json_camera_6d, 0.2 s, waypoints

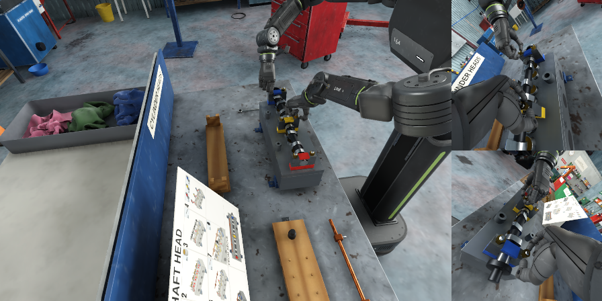R 182 -242 1016, 9 66 74, -7 75 -66, 10, tips 14 23 90, 14 55 92, 5 37 60, -8 34 54, -18 33 48. L 257 -119 895, 12 69 71, 63 51 -59, 10, tips 15 -23 91, 15 -55 92, 6 -37 62, -8 -34 54, -18 -33 49. Base. Camera 773, -9 -68 -73
{"right": {"position": [0.182, -0.242, 1.016], "rotation": [0.993, -0.006, -0.114, -0.071, 0.748, -0.660], "gripper": 0.010, "thumb": [0.014, 0.023, 0.090], "index": [0.014, 0.055, 0.092], "middle": [0.005, 0.037, 0.060], "ring": [-0.008, 0.034, 0.054], "little": [-0.018, 0.033, 0.048]}, "left": {"position": [0.257, -0.119, 0.895], "rotation": [0.770, -0.517, 0.375, 0.628, 0.507, -0.591], "gripper": 0.010, "thumb": [0.015, -0.023, 0.091], "index": [0.015, -0.055, 0.092], "middle": [0.006, -0.037, 0.062], "ring": [-0.008, -0.034, 0.054], "little": [-0.018, -0.033, 0.049]}, "base": [0.000, 0.000, 0.000]}

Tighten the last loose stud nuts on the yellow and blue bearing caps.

{"right": {"position": [0.184, -0.240, 1.011], "rotation": [0.871, -0.406, 0.275, 0.483, 0.611, -0.627], "gripper": 0.004, "thumb": [0.014, 0.028, 0.090], "index": [0.015, 0.050, 0.092], "middle": [0.005, 0.037, 0.063], "ring": [-0.008, 0.034, 0.056], "little": [-0.017, 0.033, 0.050]}, "left": {"position": [0.250, -0.118, 0.890], "rotation": [0.287, -0.721, 0.631, 0.954, 0.152, -0.259], "gripper": 0.003, "thumb": [0.015, -0.028, 0.091], "index": [0.016, -0.050, 0.092], "middle": [0.006, -0.037, 0.062], "ring": [-0.008, -0.034, 0.056], "little": [-0.017, -0.033, 0.050]}, "base": [0.000, 0.000, 0.000]}
